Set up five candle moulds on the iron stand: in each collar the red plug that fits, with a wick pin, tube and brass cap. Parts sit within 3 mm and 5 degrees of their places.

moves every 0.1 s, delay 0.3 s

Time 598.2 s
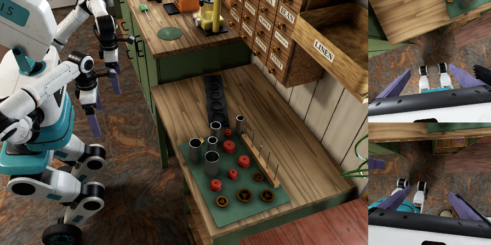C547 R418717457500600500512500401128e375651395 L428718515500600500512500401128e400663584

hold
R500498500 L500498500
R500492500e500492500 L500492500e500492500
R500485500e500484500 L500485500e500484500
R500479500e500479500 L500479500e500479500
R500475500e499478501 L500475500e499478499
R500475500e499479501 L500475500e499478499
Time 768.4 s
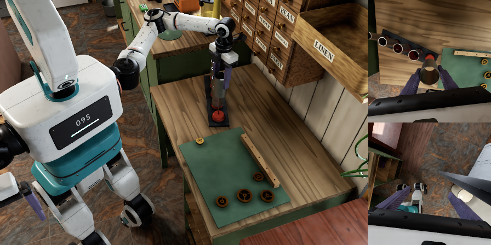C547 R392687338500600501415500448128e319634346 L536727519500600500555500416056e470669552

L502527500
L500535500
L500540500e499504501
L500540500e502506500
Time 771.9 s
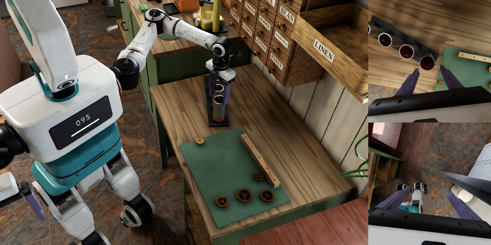C547 R392687338500600500415500448128e319634346 L533745514500600501563500422067e470670553

L475524461e517502494
L478531466500501501500e522503493
L482536473e524504491
L489536482e521504491
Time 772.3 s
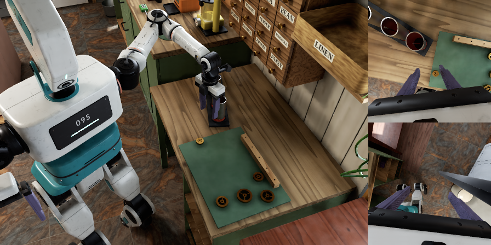C547 R392687338500600500415500448128e319634346 L521750496501600501562500422065e473670552

L493532490499500500500
L497523495
L499516499
L500508500
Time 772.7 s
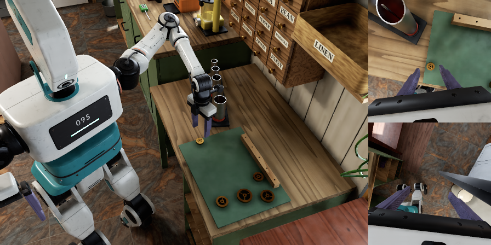C547 R392687338500600501415500448128e319634346 L513765484500600501562501421065e483672547

hold
hold
L500507500500500500484
L500515500
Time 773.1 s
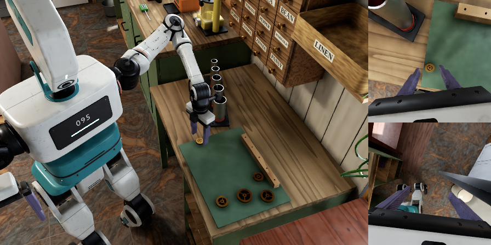C547 R392687338500600500415500447128e319634346 L513773483500600500562500421065e486673545

L501516501
L501512501
L500506500
hold
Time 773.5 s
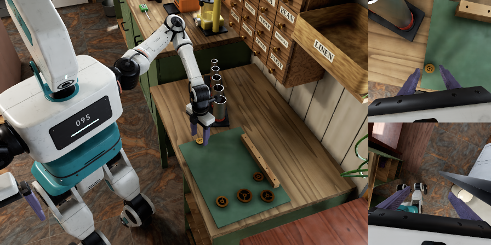C547 R392687338500600500415500448128e319634346 L513776483500600500562500421065e488673544

hold
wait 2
L500500500500500500479
hold
hold
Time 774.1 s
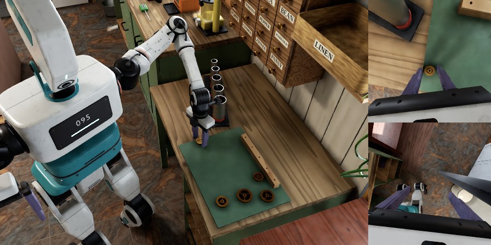C547 R392687338500600500415500448128e319634346 L513779483500600500562500421049e489674543

hold
hold
hold
L500496500500500500493
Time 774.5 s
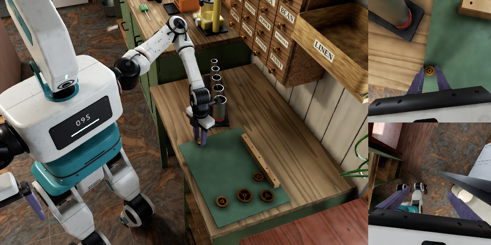C547 R392687338500600501415500448128e319634346 L513779483500600500562500421034e489674543

L500488500
L500477500
L500469500500500500504
L500469500e486499508
L499476500
L500485500
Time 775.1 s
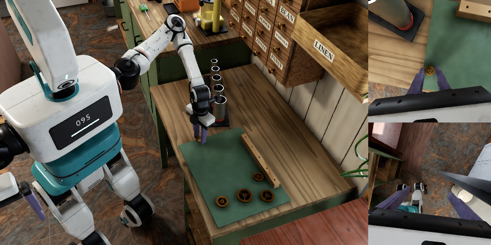C547 R392687338500600500415500448128e319634346 L513774483500600500562500421034e487673545

hold
hold
L500500500
hold
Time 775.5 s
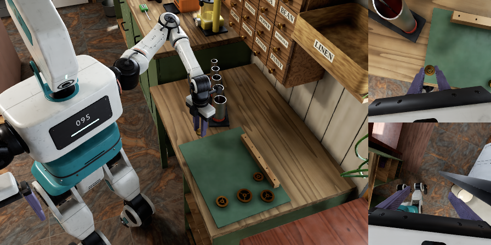C547 R392687338500600500415500448128e319634346 L513763483500600500562500421034e482672548

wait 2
L500491501
L501481504
L503472512500499500500
L505468522500497500500
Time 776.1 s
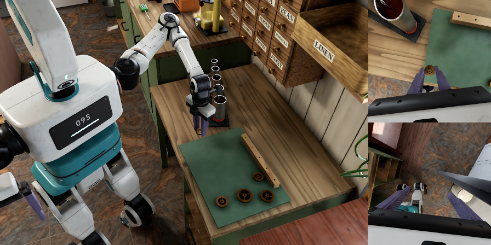C547 R392687338500600501415500448128e319634346 L513763483500600500562500421034e482672548

L507469534500496500500e466498512
L508474542500496500500e465499510
L509480547501495500500e467497508
L510485550501494500500e471495505
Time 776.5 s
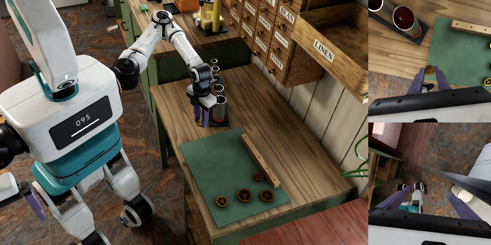C547 R392687338500600501415500448128e319634346 L514752488500600500563500423034e474670551

L510489551501494501500e476498504
L510491551501495500500
L511493551501495500500
L511495552501494500500
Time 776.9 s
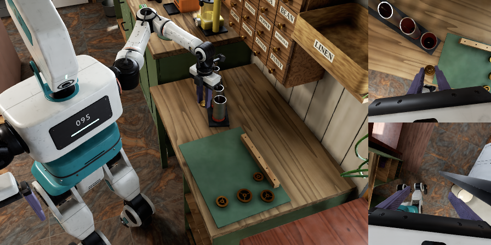C547 R392687338500600501415500448128e319634346 L518742508500600500569500428034e460669555

L510496552501494500500e492502501
L510497552501494499500
L511498552501494499500
L511499552501495500500
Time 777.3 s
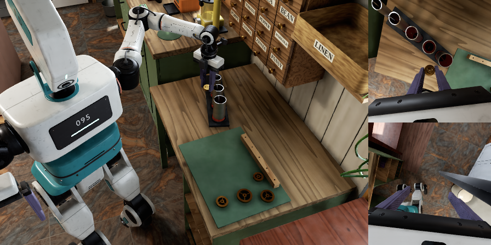C547 R392687338500600501415500448128e319634346 L523739531499600500575500433034e453668556

L511499551501495500500
L511498551501494500500e513504499
L511498552501494500500
L511499552501494500500
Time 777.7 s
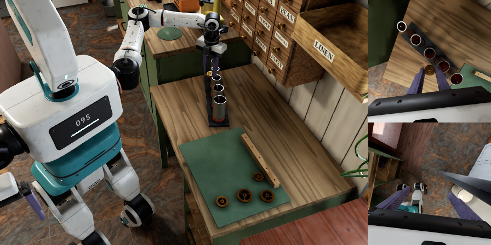C547 R392687338500600501415500447128e319634346 L528738553500600500580500440034e453669556

L511499550502495500500
L511498548502495499500
L510498542501495499500
L508499535501496500500
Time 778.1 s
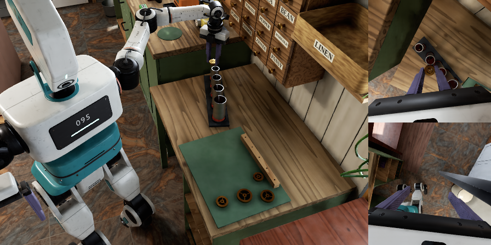C547 R392687338500600501415500448128e319634346 L533737576499600499585500447034e462670555

L507500525502498500500
L505500515502499500500
L502499508
hold
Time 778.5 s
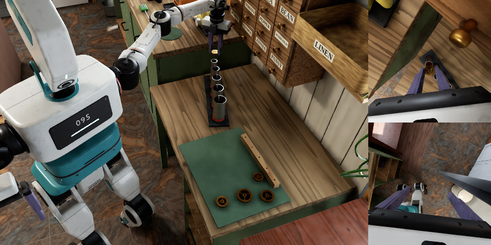C547 R392687338500600501415500447128e319634346 L537737594500600499588499453034e477672550

L501500500
hold
hold
hold
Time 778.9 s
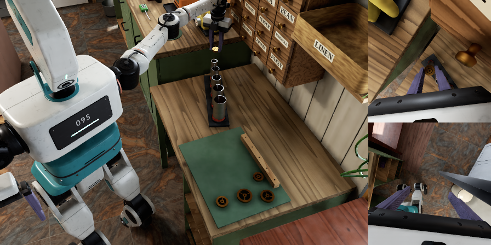C547 R392687338500600500415500447128e319634346 L538737598500600500589500454034e483672547

L498501494
L496502487
L495506485
L496510486
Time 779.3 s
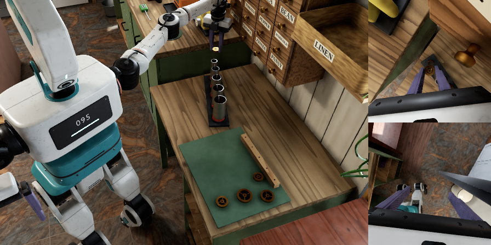C547 R392687338500600500415500448128e319634346 L538737598500600500589500454034e483672547

L498512491
L499513497e497509502
L500512500
L501511502
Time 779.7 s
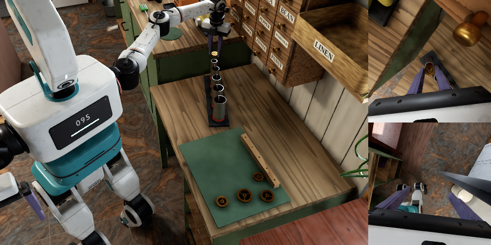C547 R392687338500600501415500448128e319634346 L536740592500600501589500454034e473672552

L501509503
L501507503500499500500
L500506502500497500500
L500506501500494500500
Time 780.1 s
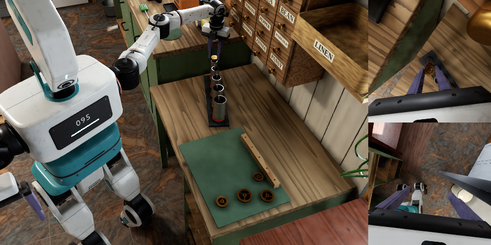C547 R392687338500600501415500447128e319634346 L536745592500600500589500454034e473675552

L500505500501493500500
L500505500500494500500
L500503500500496500500
L500502500
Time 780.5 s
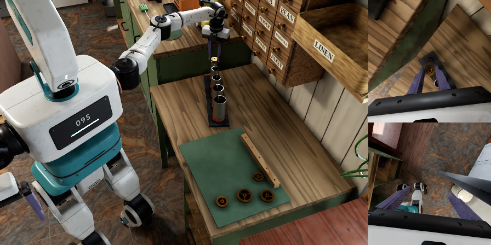C547 R392687338500600500415500448128e319634346 L537748593500600500592500460034e474676552

hold
hold
L500502501500500500515
hold
hold
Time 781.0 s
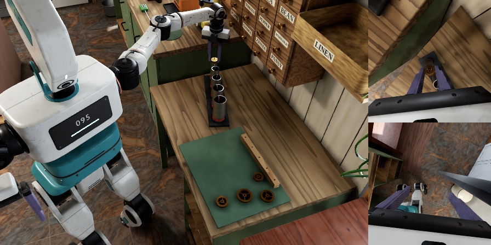C547 R392687338500600501415500448128e319634346 L537749593500600500593500464034e474676552

hold
hold
hold
L500500499
hold
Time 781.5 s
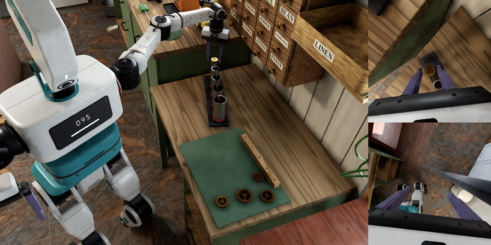C547 R392687338500600501415500447128e319634346 L537749593500600500593500464049e474677552

hold
hold
L500490500500500500506
L500480500
L500477496500501500500
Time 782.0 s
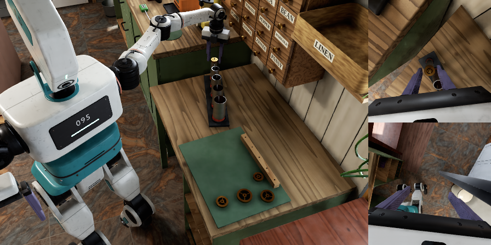C547 R392687338500600500415500448128e319634346 L537750593500600501593500464049e474677552

L502479490
L505486478500502500500
L508493465500503500500
L511497454500505500500e488499503
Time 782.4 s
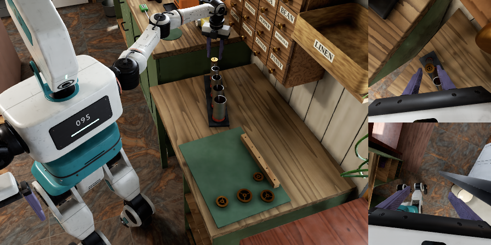C547 R392687338500600500415500448128e319634346 L537743592500600501593500464049e473674552

L512499449499505500500
L512501447499505500500
L512501447499505500500
L512501446499505500500
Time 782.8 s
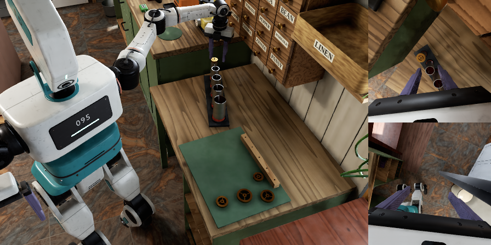C547 R392687338500600500415500448128e319634346 L540738578500600501591500459055e468671553

L512502446499505501500e510504497
L512502446499506500500
L512501447499506500500
L512501447499505500500
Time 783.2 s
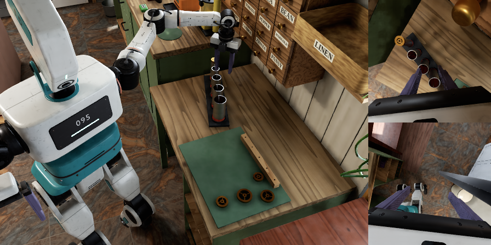C547 R392687338500600500415500448128e319634346 L544739555500600501588500453055e469670553

L512501446499505500500
L512501446500505500500
L512501447500505500500e527507487
L512502447499505500500e530510484
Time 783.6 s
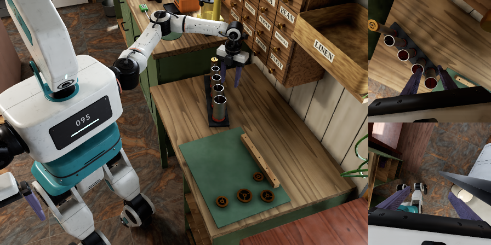C547 R392687338500600500415500448128e319634346 L549739532500600501584500445055e476671550

L512502447499506500500
L512503447500506500500
L512504447500505500500
L512505447499505500500
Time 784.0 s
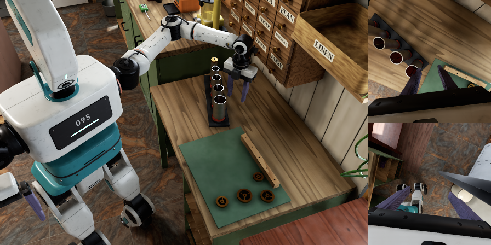C547 R392687338500600500415500447128e319634346 L554740508500600501580500439055e488674544

L512507448499505500500
L512509448500505500500
L512510448500505500500
L512513448500505499500
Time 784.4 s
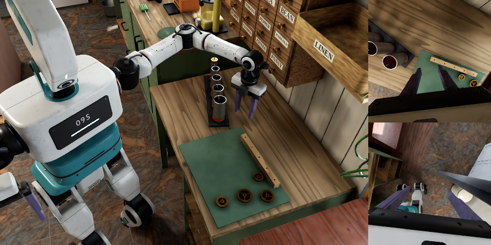C547 R392687338500600500415500448128e319634346 L559741485500600501574501433055e502677533

L511516449499505499500
L511520451499505499500
L511525454500505499500e516510460
L509531459500504500500e511510464
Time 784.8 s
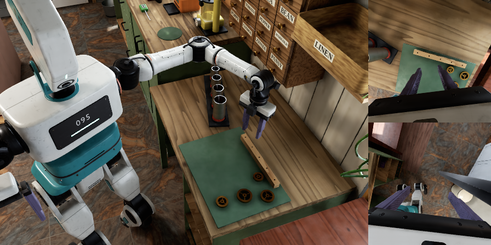C547 R392687338500600500415500447128e319634346 L564746462500600501569501428055e514682517

L508535465499504499500
L506536477
L504533487500501499500
L502525494
